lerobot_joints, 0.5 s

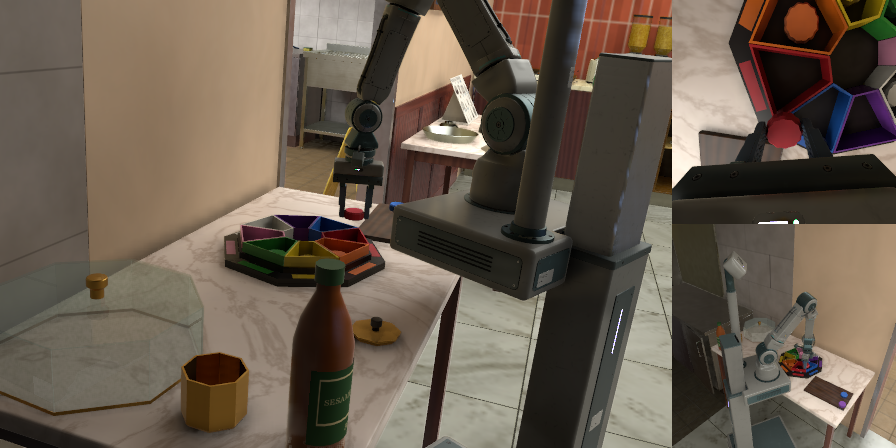R joints 6 35 22 136 -49 16 -76, 395 78 89, 0 0 -100, 70 71 0, 46. Torso joints 601. Base. Camera -608 1177 541, 66 -69 -31, -70 -71 8
{"j1.pos": 6.1, "j2.pos": 35.1, "j3.pos": 21.5, "j4.pos": 135.9, "j5.pos": -49.1, "j6.pos": 16.4, "j7.pos": -75.7, "grip.pos": 41, "t1.pos": 600.7, "forward.pos": 0.0, "left.pos": 0.0, "turn_left.pos": 0.0}

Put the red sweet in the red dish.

{"j1.pos": -5.4, "j2.pos": 36.6, "j3.pos": 19.3, "j4.pos": 137.0, "j5.pos": -53.8, "j6.pos": 13.9, "j7.pos": -71.1, "grip.pos": 40, "t1.pos": 600.7, "forward.pos": 0.0, "left.pos": 0.0, "turn_left.pos": 0.0}
